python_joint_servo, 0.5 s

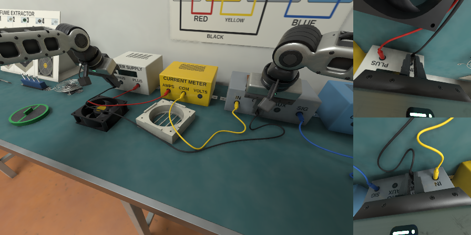R joints 104 44 -97 102 79 -83 73, 519 -200 49, 36 -9 -93, 24 97 0, 10. L joints 107 45 -111 71 98 -56 11, 640 302 50, 49 -12 -87, 24 97 0, 11. Torso joints 234. Base. Head 6 39. Camera 125 9 318, 77 8 -63, 10 -99 0
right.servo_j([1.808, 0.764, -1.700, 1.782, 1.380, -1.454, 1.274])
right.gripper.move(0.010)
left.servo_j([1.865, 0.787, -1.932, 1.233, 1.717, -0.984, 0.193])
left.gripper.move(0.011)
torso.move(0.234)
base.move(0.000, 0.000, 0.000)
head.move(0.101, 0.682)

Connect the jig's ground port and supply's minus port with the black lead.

right.servo_j([1.801, 0.753, -1.698, 1.749, 1.378, -1.447, 1.253])
right.gripper.move(0.000)
left.servo_j([1.849, 0.759, -1.921, 1.183, 1.728, -0.987, 0.170])
left.gripper.move(0.000)
